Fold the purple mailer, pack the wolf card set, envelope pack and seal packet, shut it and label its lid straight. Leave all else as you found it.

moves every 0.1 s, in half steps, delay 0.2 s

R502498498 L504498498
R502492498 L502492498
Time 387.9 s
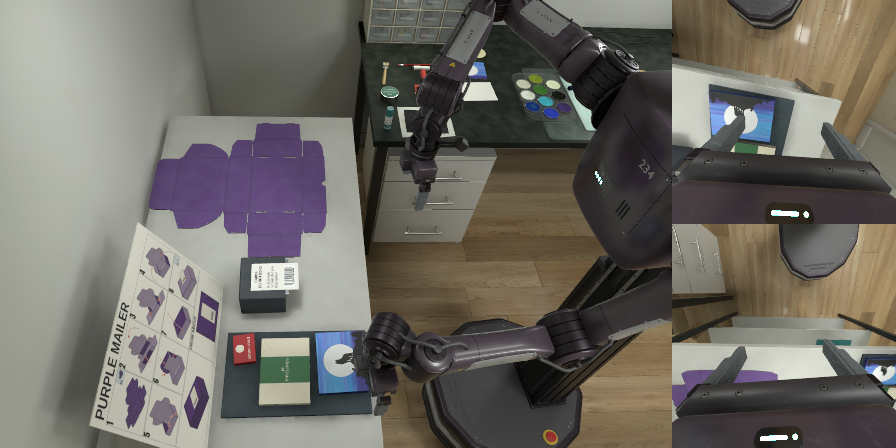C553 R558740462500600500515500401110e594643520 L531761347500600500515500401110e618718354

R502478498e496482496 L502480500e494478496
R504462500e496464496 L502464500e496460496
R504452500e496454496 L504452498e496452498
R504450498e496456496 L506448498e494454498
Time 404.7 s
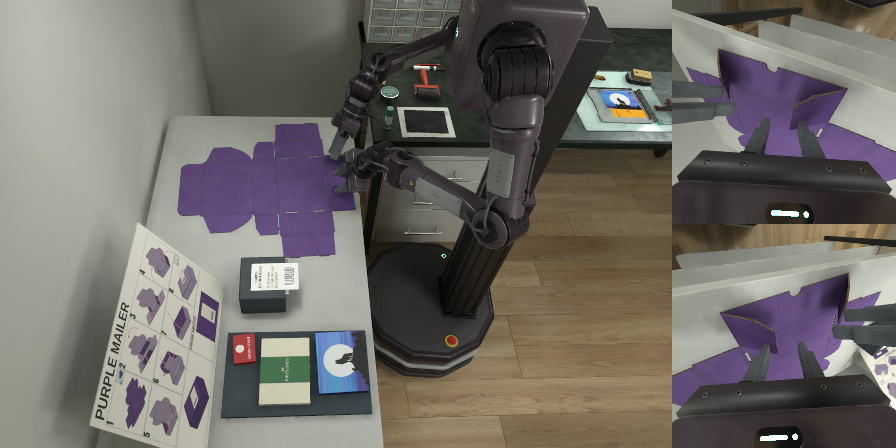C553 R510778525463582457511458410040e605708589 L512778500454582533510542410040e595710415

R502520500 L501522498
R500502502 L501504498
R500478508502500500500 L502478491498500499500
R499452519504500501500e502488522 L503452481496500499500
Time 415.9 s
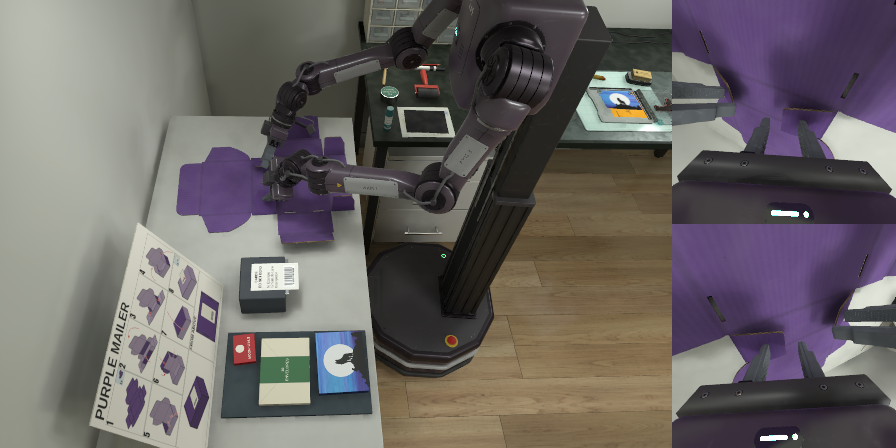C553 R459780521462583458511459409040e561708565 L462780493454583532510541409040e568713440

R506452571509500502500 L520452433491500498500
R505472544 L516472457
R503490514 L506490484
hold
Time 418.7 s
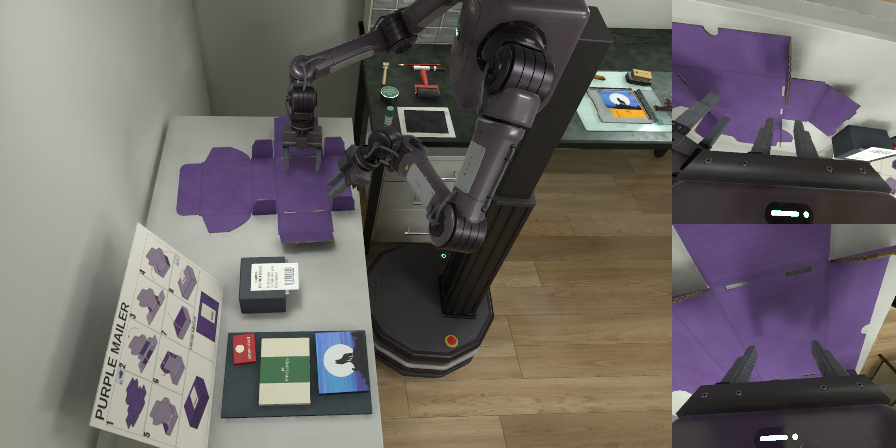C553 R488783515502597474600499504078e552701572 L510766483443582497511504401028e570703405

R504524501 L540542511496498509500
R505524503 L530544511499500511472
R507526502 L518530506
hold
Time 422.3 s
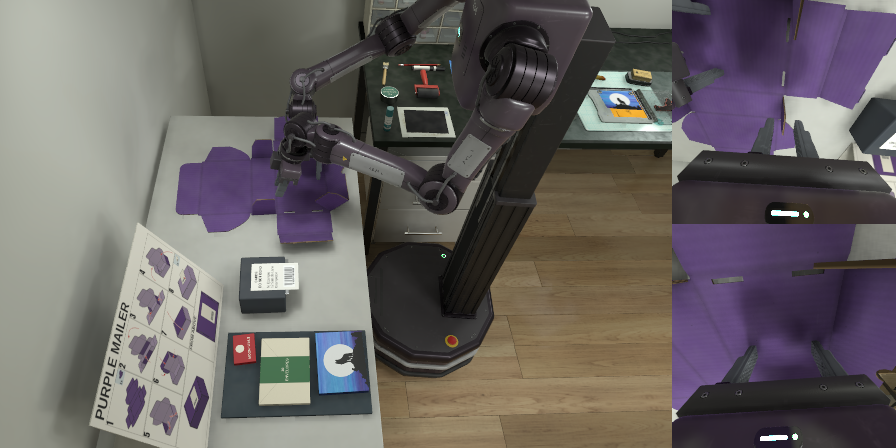C553 R489790514502597476599500511077e549700567 L470765479474597496512499401028e568713440

L476568496503500481472
L491532498501500489500
L500508498
hold
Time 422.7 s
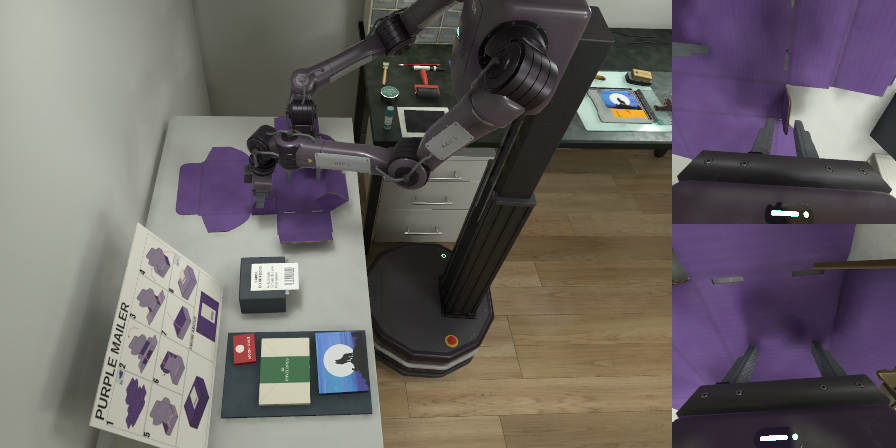C553 R489790514503597476599500511077e549700568 L460777479490599499511500401028e550705451

hold
hold
hold
hold
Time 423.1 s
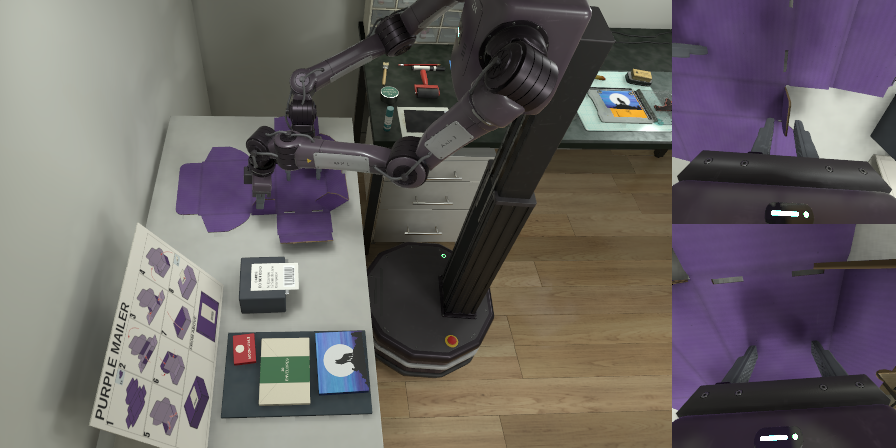C553 R489790514502597476599500511077e549700567 L460777478490599498511500401028e549705451

hold
hold
L504498499
L512492499
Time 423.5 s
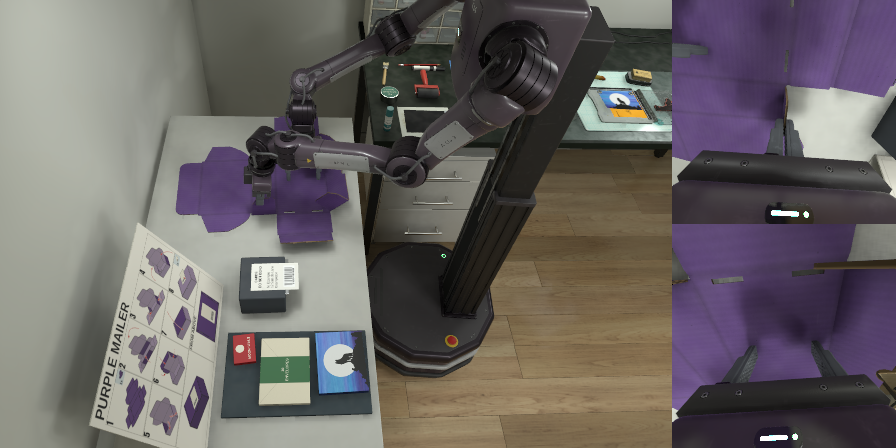C553 R489790514502597476599500511077e549700567 L460777479490599499511500401002e549705451

L527484499500500500500
L540480502500500500500
L549482504498500500500
L555486505498500500500
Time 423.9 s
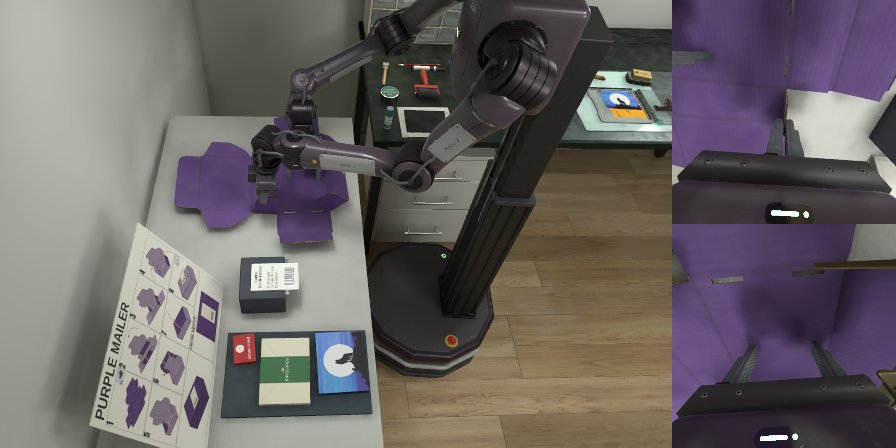C553 R489790514503597476599500511077e549700568 L463775479487599499511501401002e553707450

L560494508498500500500
L562504509498500500500
L562514509499502502500
L560524510499502502500
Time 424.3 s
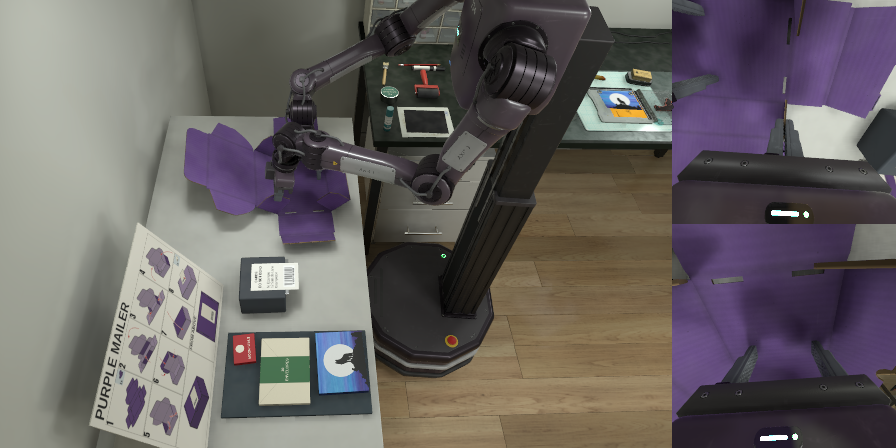C553 R489790514503597476599500513077e549700568 L474773480483598498512500401003e565712446

L556534509499502502500
L547540507499502502500
L536540505499502502500
L526538504500502500500
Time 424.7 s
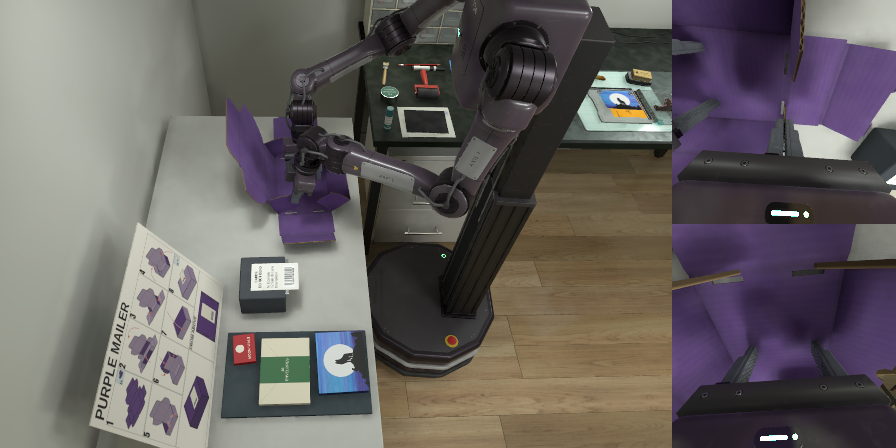C553 R489790514503597476599500513077e549700567 L484777481476597497512500401003e575715439

L517530502500502498500
L508520500
hold
hold
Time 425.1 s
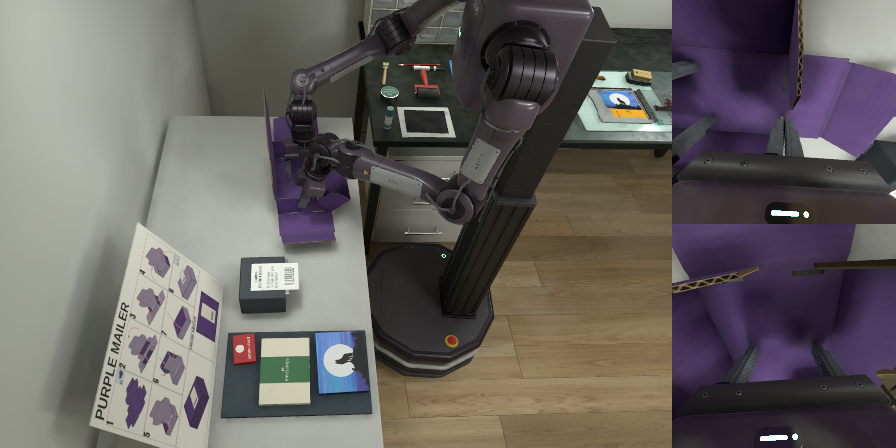C553 R489790514503597476599500513077e549700567 L488781482472596497512500401002e578715435

R507492511498504500500
R506458517496502499500
R502426516494502500500
R506416515494500500500
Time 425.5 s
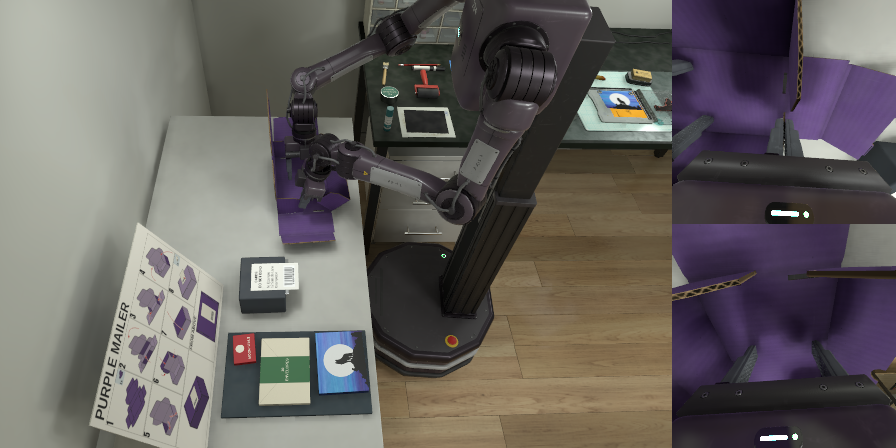C553 R490788515503597475599500512078e550701569 L488782482473596497511500401002e578715435

R508416515494500500500
R507422519494500500522e491480539
R515450544498500500500e493470562
R526478572504500499500e504464580 L506508500
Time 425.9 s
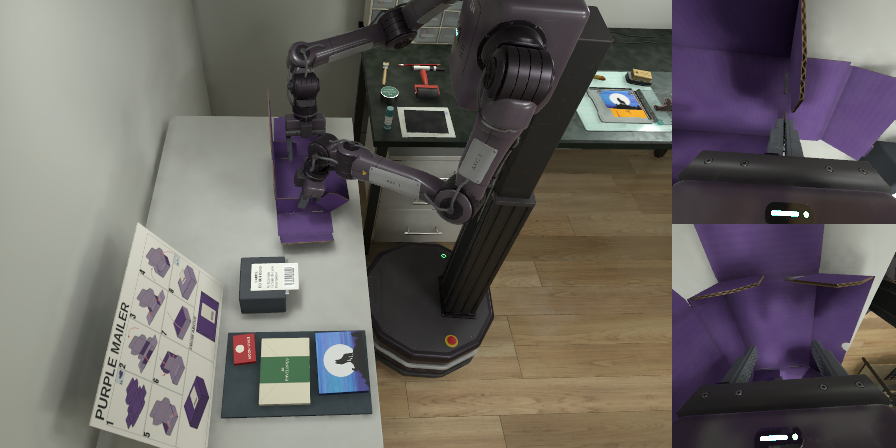C553 R490770518503596471599500512078e551700576 L488782482473596497512500401002e578715435

R534492584506500500500e510460582
R533502580510500499500e510456574
R527524557517500502500e496464542
R515542533523500502500e485482508
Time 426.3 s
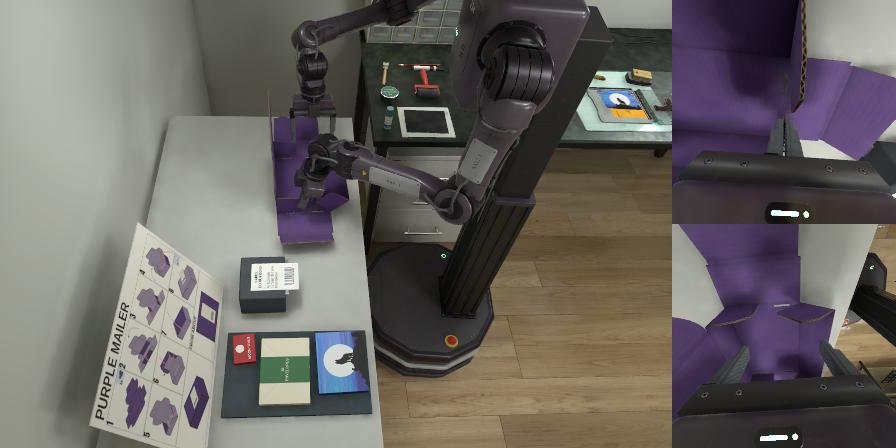C553 R496766534503597474599500512100e553693592 L488782482473596497512500401002e578715435

R497538513517500502500
R482524501
R474508494
R470500495
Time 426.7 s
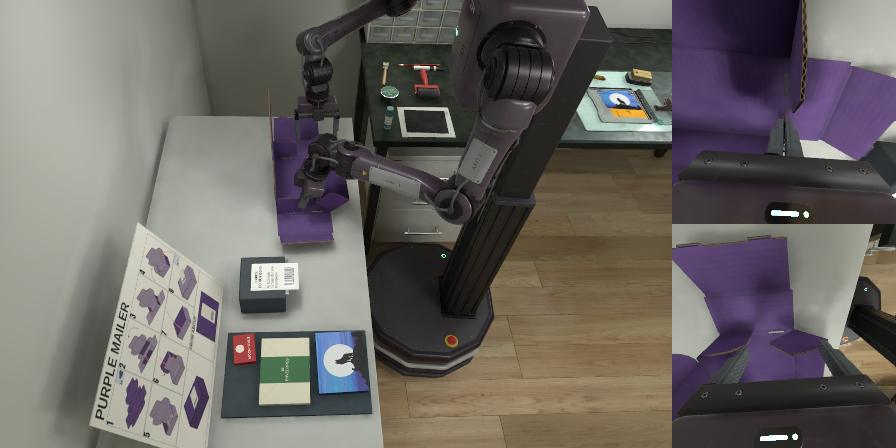C553 R497773540502599486599500512100e552688597 L488782482473596497512500401002e578715435

R467502494500500502500
R467506494
R470510495
R474512496
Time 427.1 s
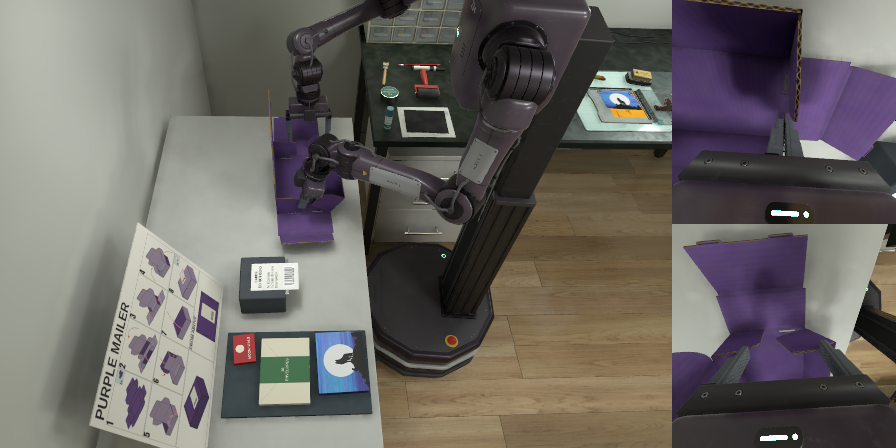C553 R491772539503599486599498513101e547687592 L488782482473596497512500401002e578715435

R481516497
R487520497 L506508500499500496526
R496522499
R504522499
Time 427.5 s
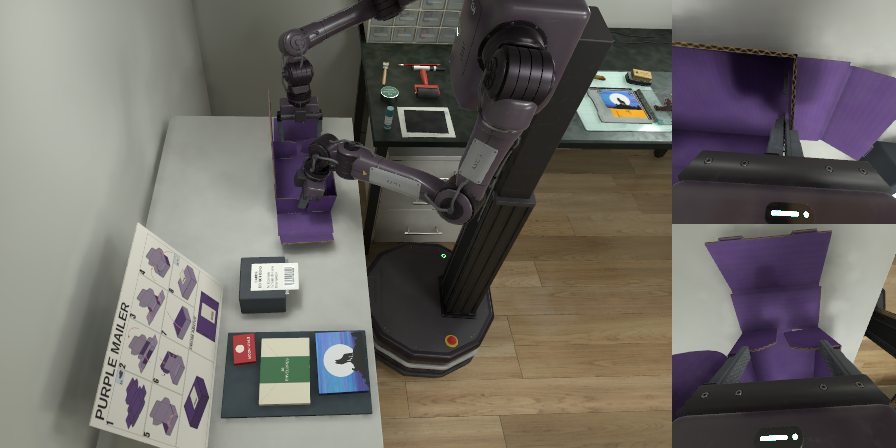C553 R485773539503599486599499512100e543686588 L488782482473596497512500401002e578715435

R506522500
L502498501
L492462500501500504500
L484426496501498510500
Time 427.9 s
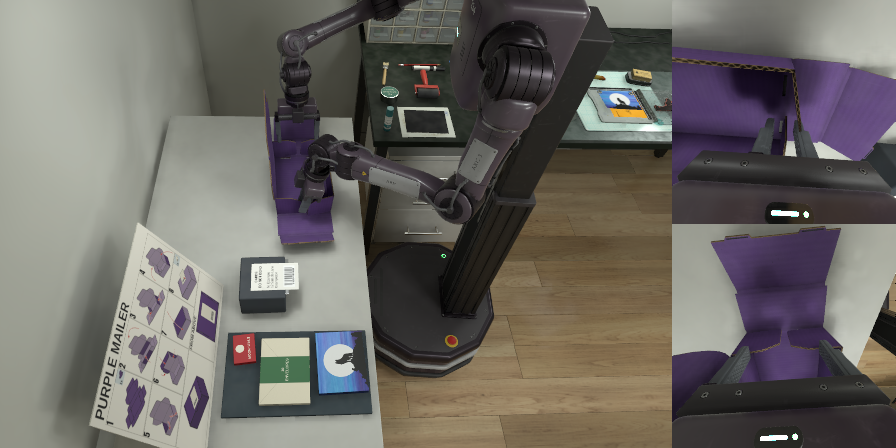C553 R483773538502599486599500512100e542686587 L489783481474597496512499401028e578715435

L490420476505498513500
L501432454510498514517
L511456431510498516500
L516480417506500515500e571494472
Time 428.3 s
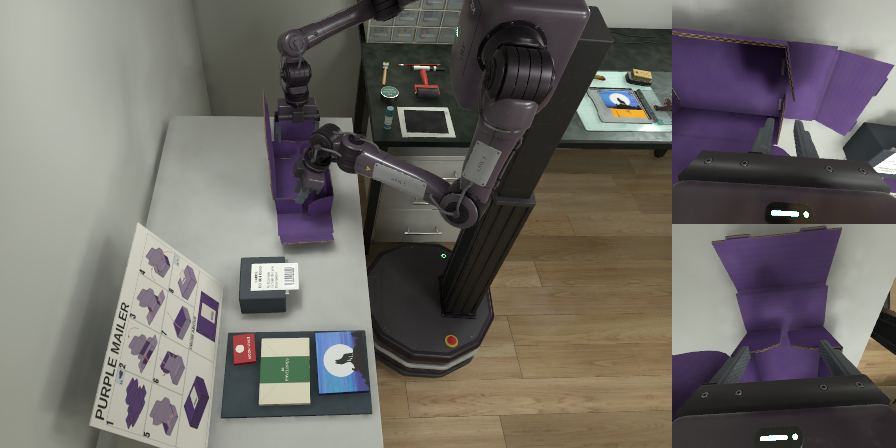C553 R483774538502599486599500512099e542686587 L486769478467594499512503401028e580715432

L517500413503500514500e565490471
L515510412501498514500e560488475
L515514412499498513500
L515514412499498513500
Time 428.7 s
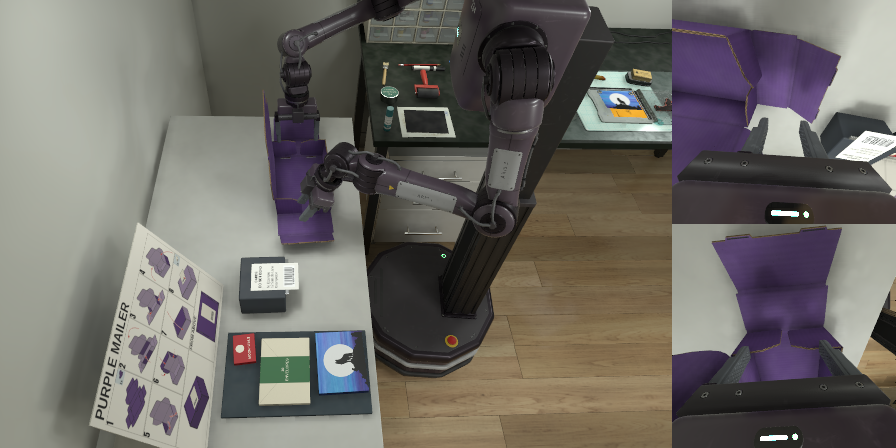C553 R483773538502599486599500512099e542686587 L490765460457590503512509401045e596714426

L517514411499498513500
L516514417499498513500
L510508450
L504502484
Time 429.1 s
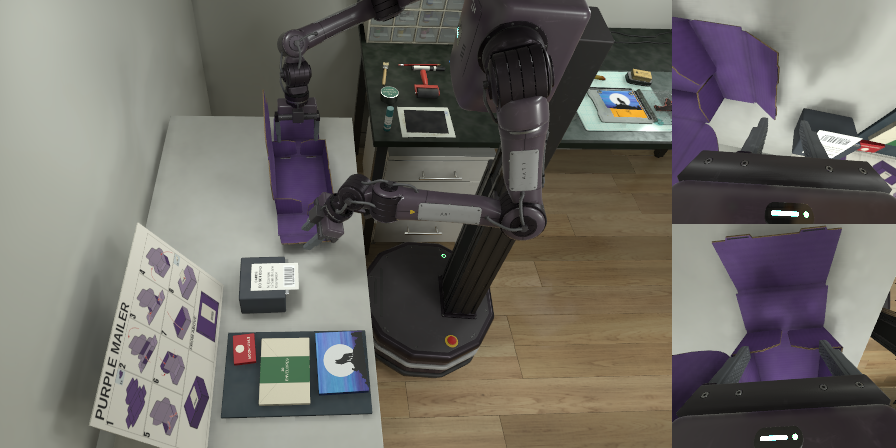C553 R483773538502599486599500512099e542686587 L493768440448586502513510401045e608710422

hold
hold
hold
hold
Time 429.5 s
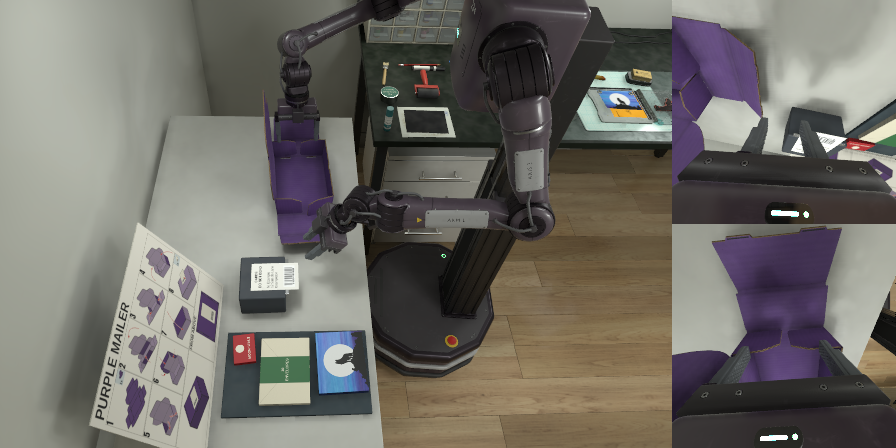C553 R483773538502599486599500512099e542686587 L494769436446584502513510401045e611709421

L499500502
L497500503
hold
hold
hold
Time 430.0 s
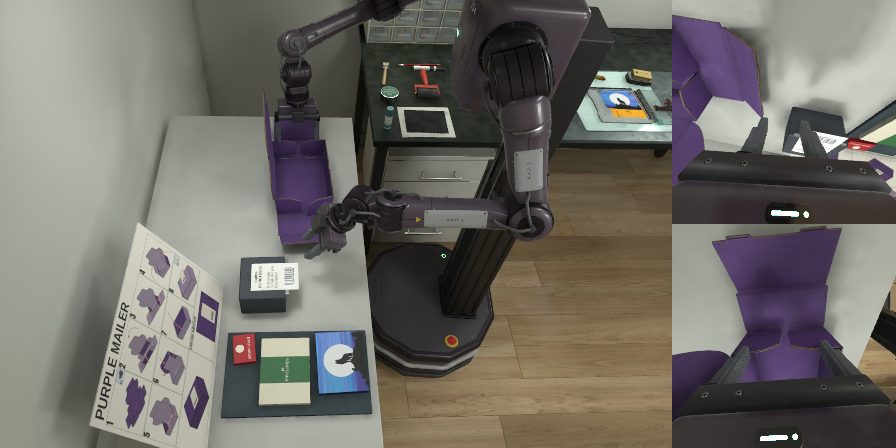C553 R483773538502599486599500512099e542686587 L493769436447584502513510401045e611709421

R513522503500500500494 L498526492502502501500
L497552486
L497560497502502500500
L497554513504500501500
R513520501 L497530536513500503500
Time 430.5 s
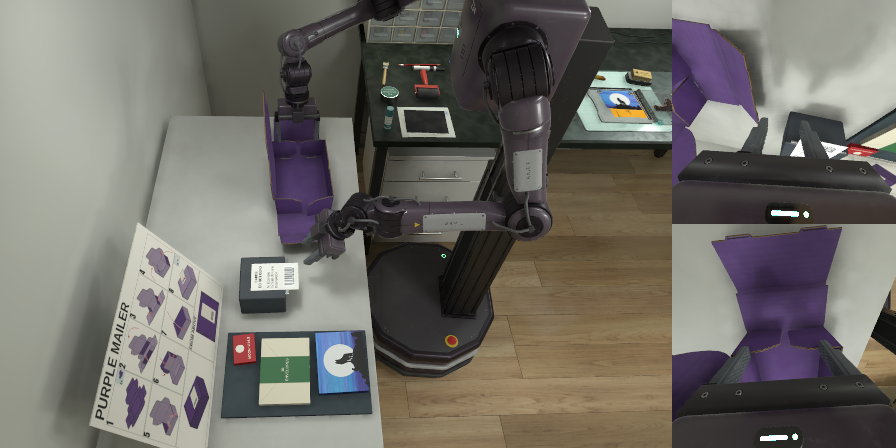C553 R483773538502599486599500512099e542686587 L493775435446584503512511401045e610709421

L495506555526500504500
L493494562532500504500
L494492567536500503500
L494488566536500503500
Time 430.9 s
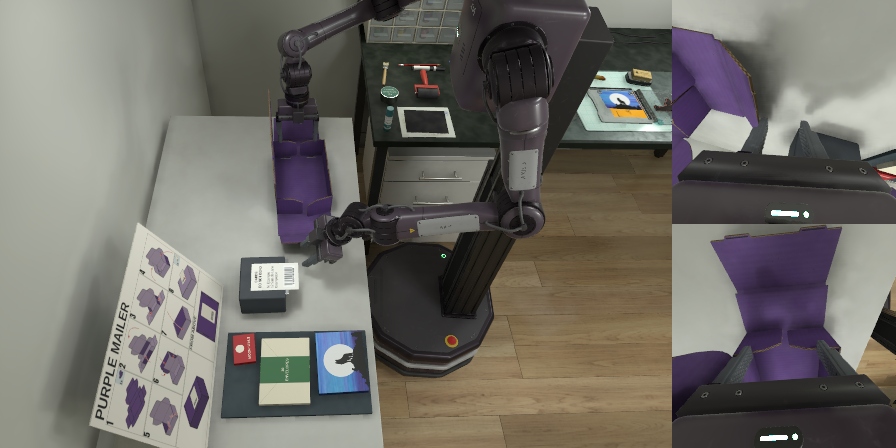C553 R483774538502599486599500512093e542686587 L492782441445583512512522403045e607711425

L493484564536500503500
L493482564534502504500
L495480561532502504500
L494480559528500505500
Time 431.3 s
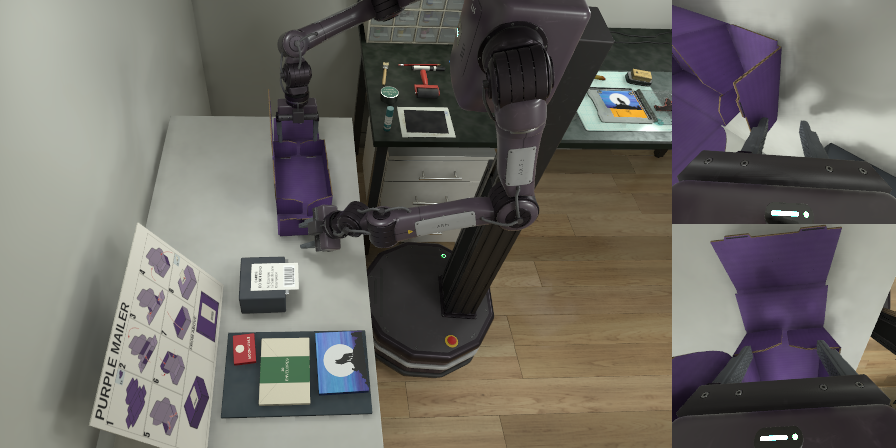C553 R483774538502599486599500512093e542686587 L490780455443575534511548413045e606713431

L494480557524500504500
L494480551515500502500
L495482547508500500500
L496484540500500500500
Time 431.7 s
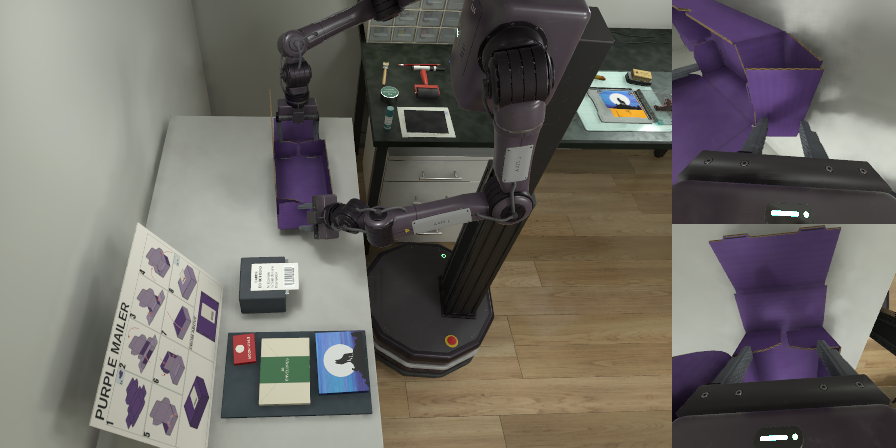C553 R484774538502599486599500512093e542686587 L489776468441564549509565425045e604714436

L497486538492502500500
L497490538485502498500
L497492538479500497500
L497496536475500498500
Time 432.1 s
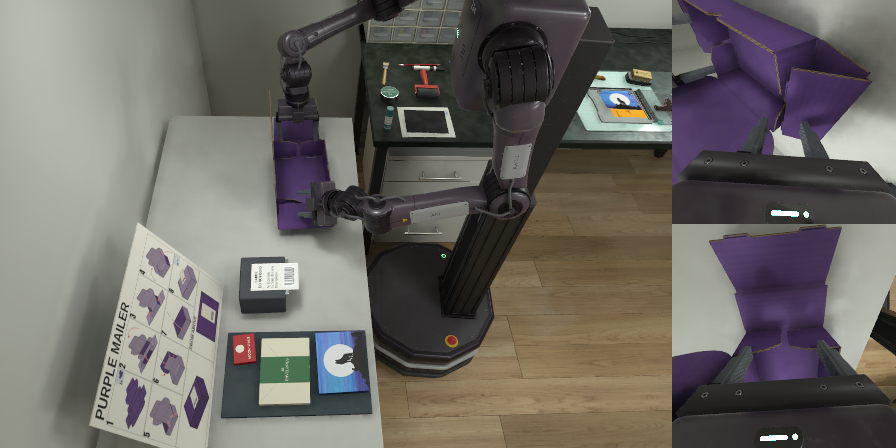C553 R484774538502599486599500512093e542686587 L488772476441564549509566425045e604715440

L498502532470500497500
L499506521466500496500
L501514510462500495500
L501520504462500495500
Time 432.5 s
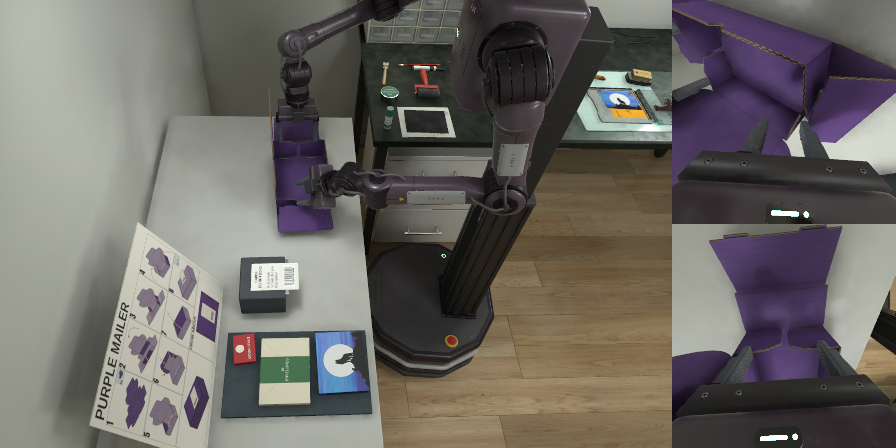C553 R484774538502599486599500512093e542686587 L486771484442573537510551414045e604715442

L502524501462498495500
L503526497462498495500
L503532489462500495500
L503540479461500493500
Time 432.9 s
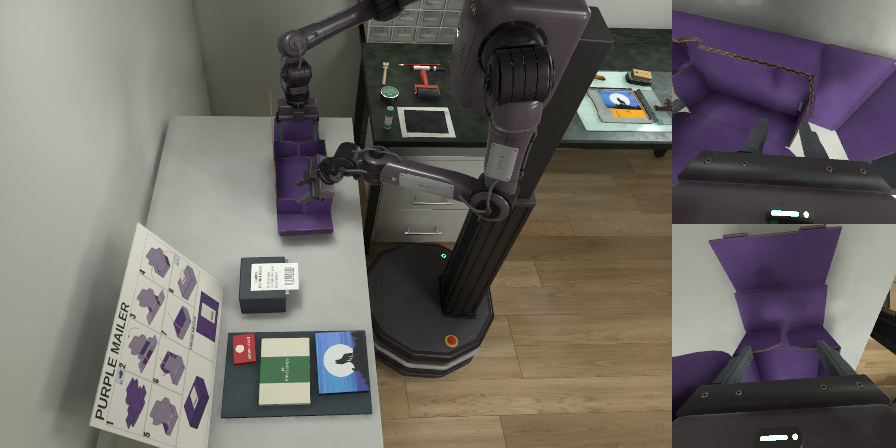C553 R484774538502599486599500512092e542686587 L486774486445582514511524404045e597716438

L503548470463500493500
L504556466467498492500
R506520500502498501500 L503562464471498491466
L504562466482498492500
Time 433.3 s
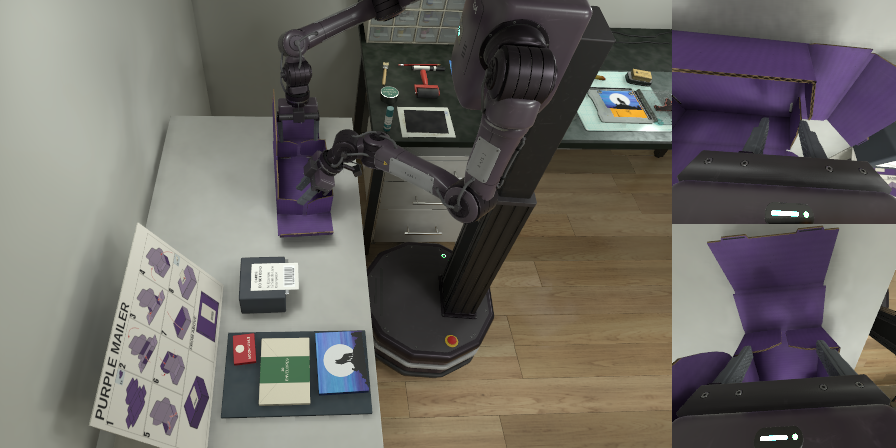C553 R484774539502599485599499512092e542686586 L487777485446584491511497401042e582715435

hold
R495502495500500500500 L495504497502502500500
L494506508506502499515
hold
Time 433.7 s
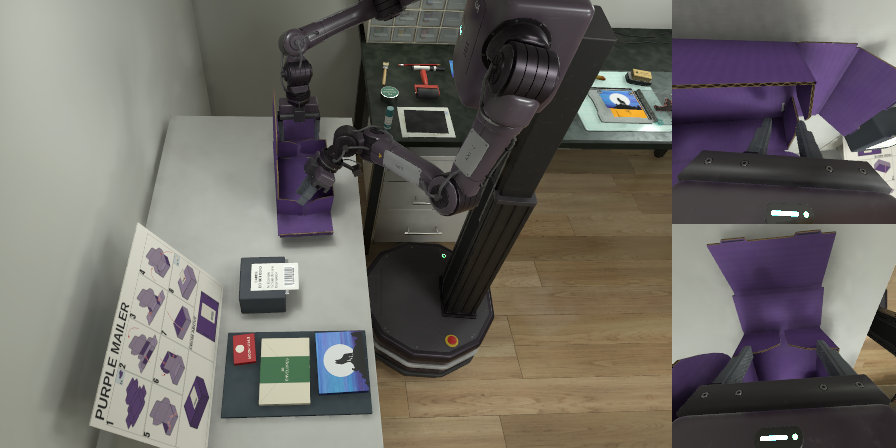C553 R485773539503599486599499512092e541686586 L487777483446581477513482403029e574714437

hold
hold
hold
R508506498
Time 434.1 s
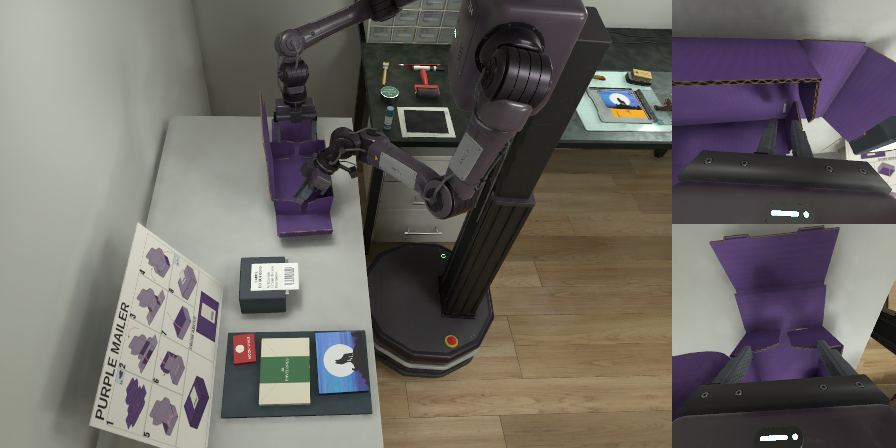C553 R482773538503599485599499512094e542686587 L485779484446582479512483402026e574715437

hold
hold
hold
hold
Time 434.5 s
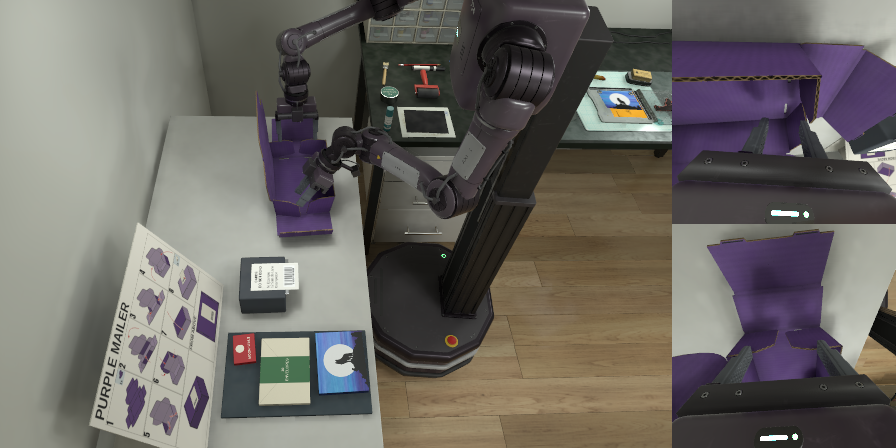C553 R483773538503599485599499512093e542686587 L486778484446582480512484402044e574715437

R506510499 L496466501512500499460
R506514499 L491436498524500498460
L494438475522500497460
L499458447516500498500
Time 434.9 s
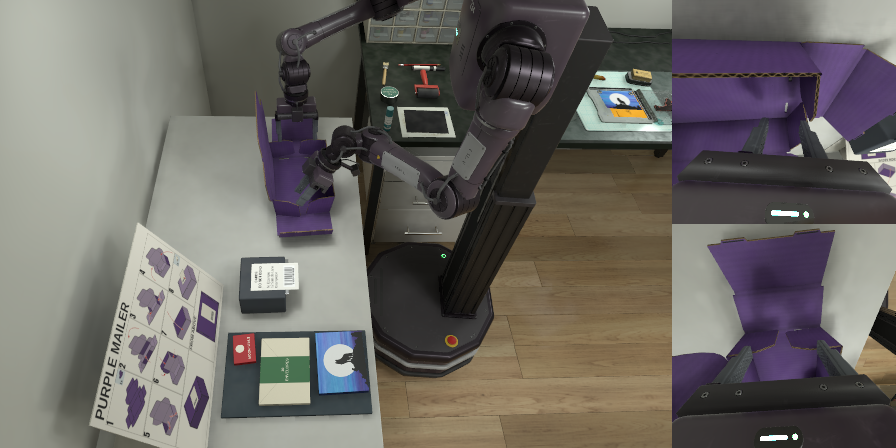C553 R483773538503599485599499512093e542686587 L485775485446583483512487402044e576715436

L505482429508500500472
L509508423
L508542449
L502570477
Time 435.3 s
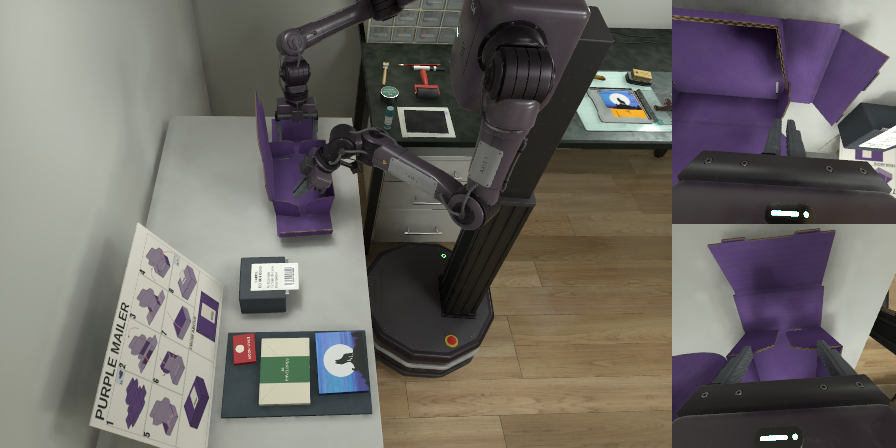C553 R483773538503599485599499512093e542686587 L485766475448585494512500401000e587715430

L500582494
L501578504
L498548525
L495514547
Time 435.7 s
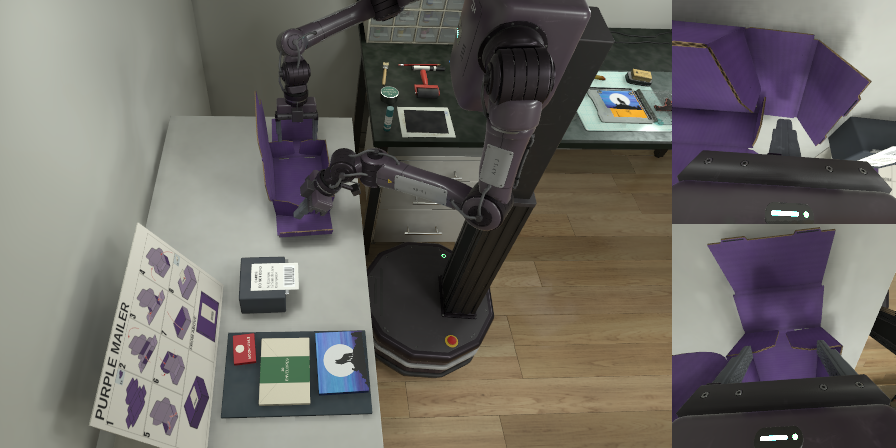C553 R483773538503599485599499512093e542686587 L486779467448585493512500401000e593715432

L495498553
L495498547
L496500542
L496500534
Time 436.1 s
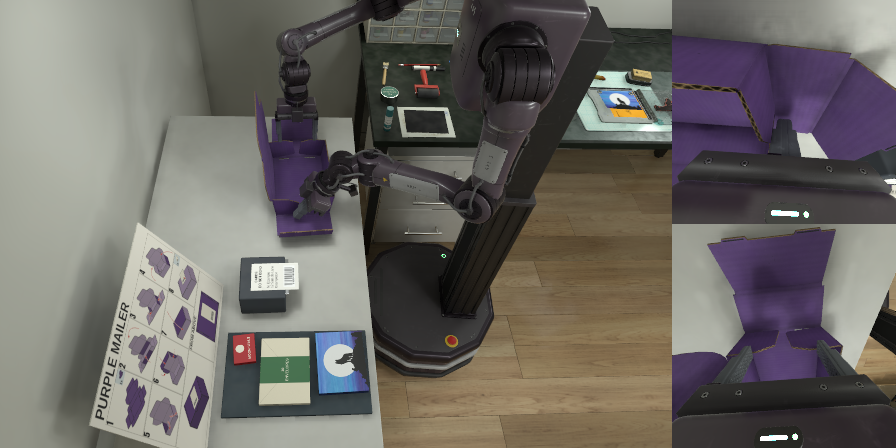C553 R483773538502599485599499512093e542686587 L485785475447585493512500401000e589716437

L499498519
L502498500
L505498478
L506496459
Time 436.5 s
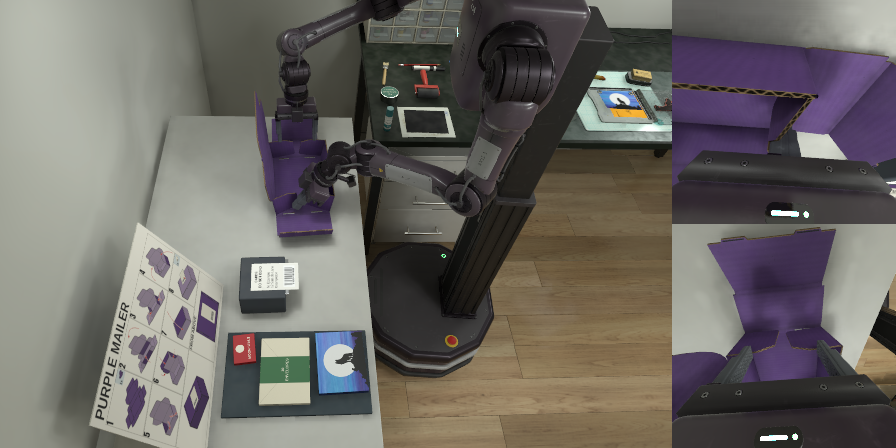C553 R483773538502599485599499512093e542686587 L484785483447585493512500401000e586716441

L509476446
L509450444
L509430454e520492458
L510424465502500500540
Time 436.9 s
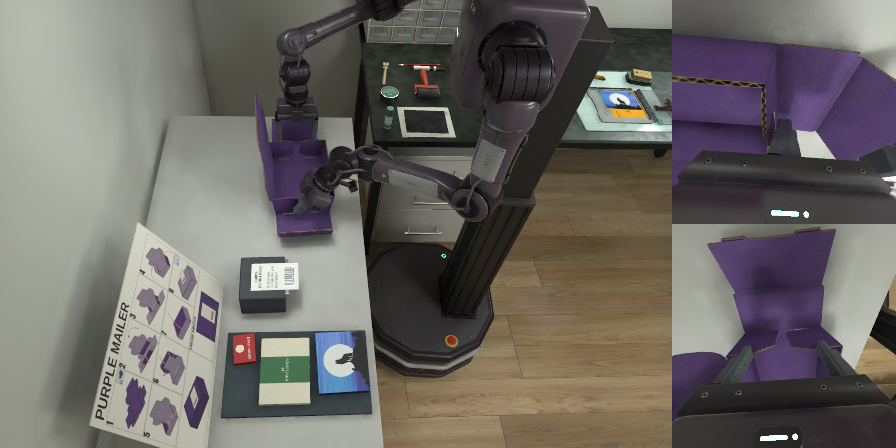C553 R483773538502599485599499512093e542686587 L485783475447585493512500401000e590716437

L510444450504500501540
L511472431506500500540
L512490418508498500540
L511498415509498502540
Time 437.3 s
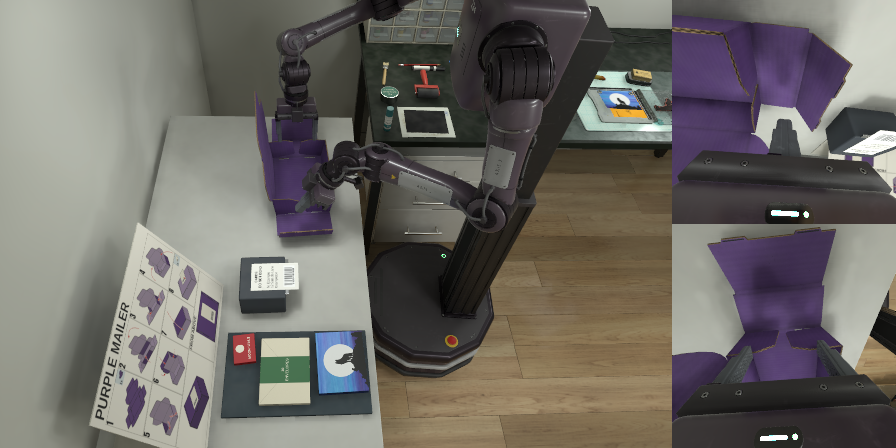C553 R483773538502599485599499512093e542686587 L487768465447585495512501401000e596714429

L511502413509500502528
L513504420509500502500
L511502452506500500500
L504500484
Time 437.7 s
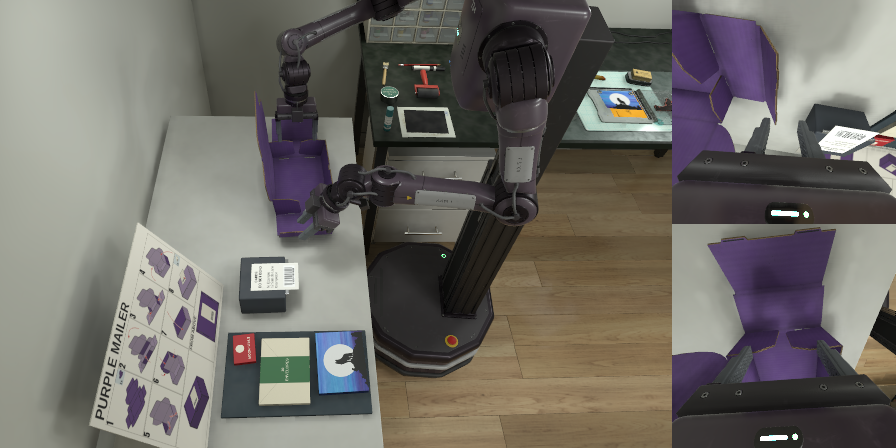C553 R483773538502599485599499512093e542686587 L490767446447585500512508401045e609713435

hold
L500500500
L500506500
R506514500 L502536500
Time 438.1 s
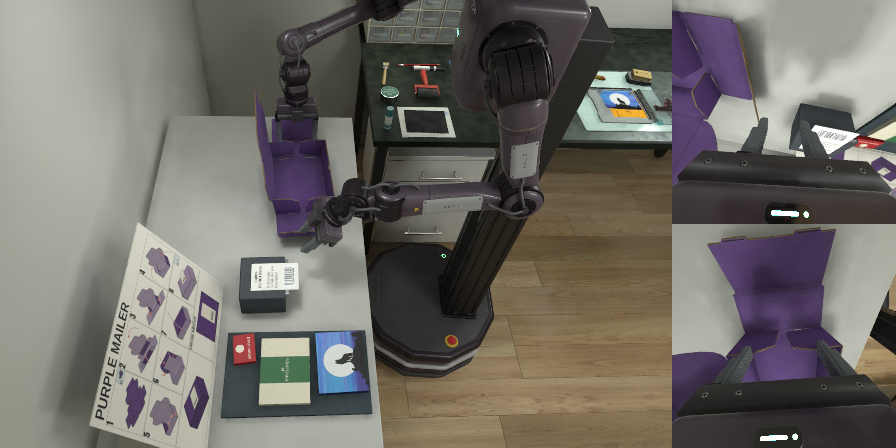C553 R483773538502599485599499512093e542686587 L491767440446584503512511401045e610713438

R506516500 L502568500504500501500
L501580506507500502500
L499572519509500502500
R506518500 L497546536506500500500
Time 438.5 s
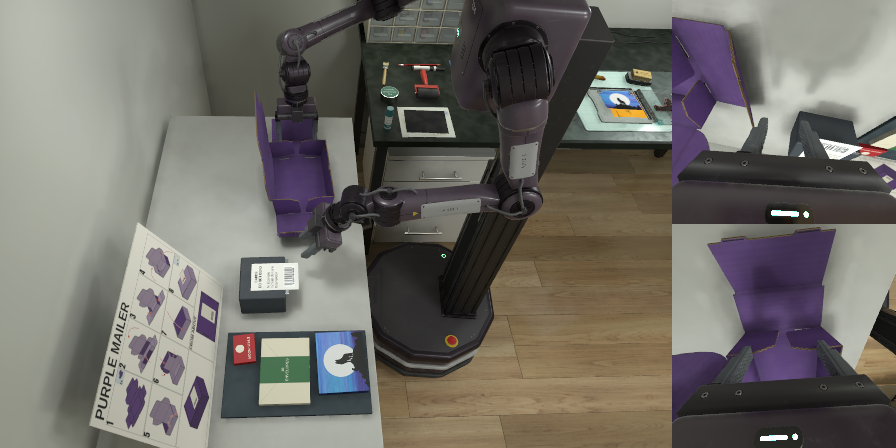C553 R483773538502599485599500512092e542686586 L491775440446584504512512401045e609713438

R506518500501500498486 L496518550506500500500
L495500553513500501500
L495492547519500501500
R506520500 L496482534528500503500
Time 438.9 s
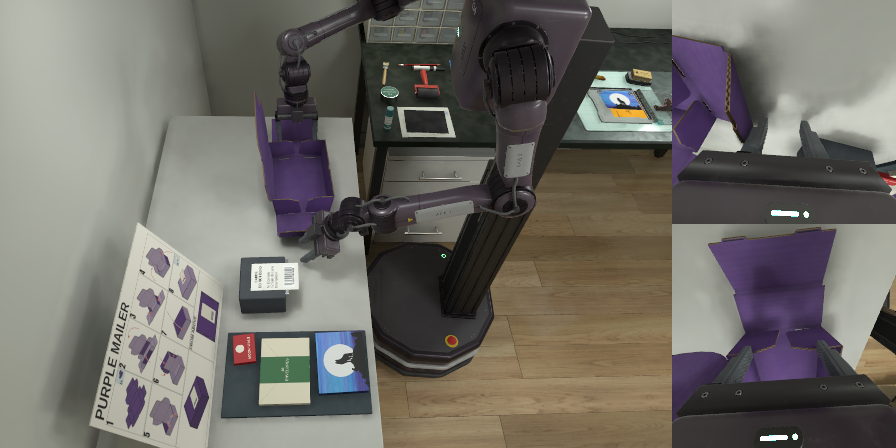C553 R483773538502599485599500512092e542686586 L490786447445583508512517402045e607714441

R504520501 L495474528534500506500
R504516501 L495470530536500505500
L496470534536500505500
R504516501 L496474540532500504500
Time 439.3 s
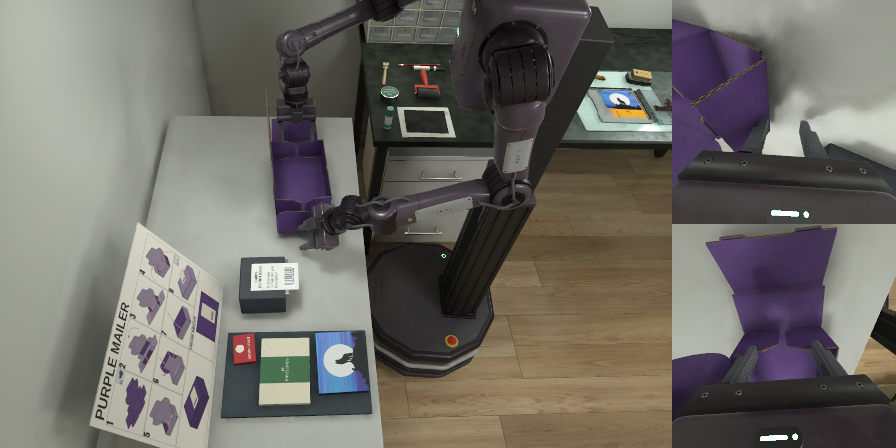C553 R483774538503599485599499512078e541686586 L489782455443579524512537408045e606714446

L494480543530500503500
L495486545526502504500
L494490541521500503500
L497496528513500501500
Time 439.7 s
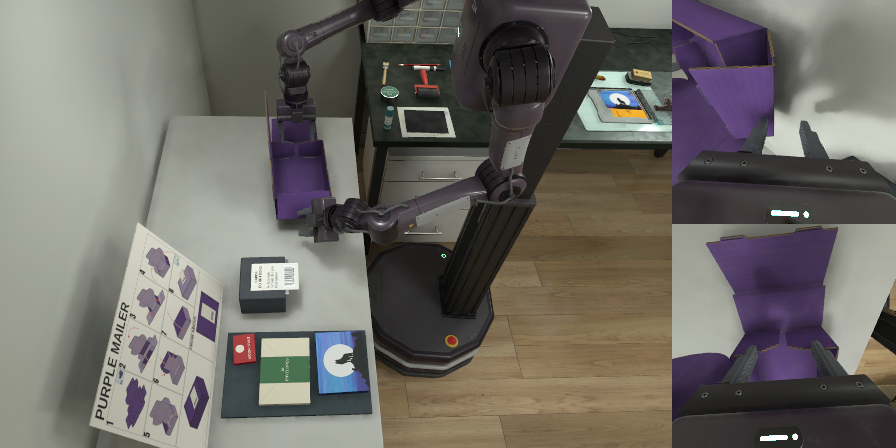C553 R483774538502599485599500512078e541686586 L489777463441569543510559420045e603714450

hold
hold
hold
L497496519502500500500
